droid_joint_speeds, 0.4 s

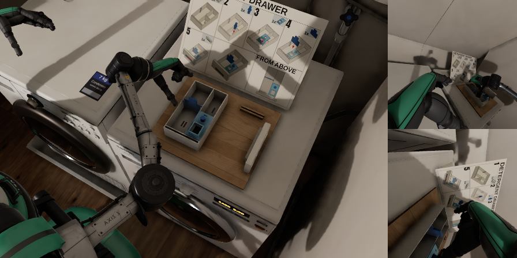R joints 85 12 -73 79 20 -96 20, 644 -65 115, 20 -68 -71, 95 32 -5, 71, tips 15 -12 123, 15 105 124, 6 44 75, -10 40 66, -21 39 59. L joints 21 33 38 118 94 -91 36, 433 299 248, 6 -90 -44, -99 0 -12, 96, tips 15 12 123, 21 -106 124, 4 -106 125, -13 -107 122, -28 -104 102. Torso joints 214. Base. Camera 222 -512 978, 34 33 -88, 66 -75 -2

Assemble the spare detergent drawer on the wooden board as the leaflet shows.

[-0.11, 0.54, 0.11, 0.60, 0.17, 0.32, -0.29, 0.54, 0.000, 0.044, 0.002, 0.000, -0.039, 0.004, 0.000, 0.000, 0.000, 0.000, 0.000, 0.000, 0.000, 0.000, 0.000, 0.00, 0.00, 0.00, 0.01, 0.00, 0.00, 0.00, 0.00, 0.000, 0.000, 0.000, 0.000, 0.000, 0.000, 0.000, 0.000, 0.000, 0.000, 0.000, 0.000, 0.000, 0.000, 0.000, 0.000, 0.000, 0.000, 0.000]
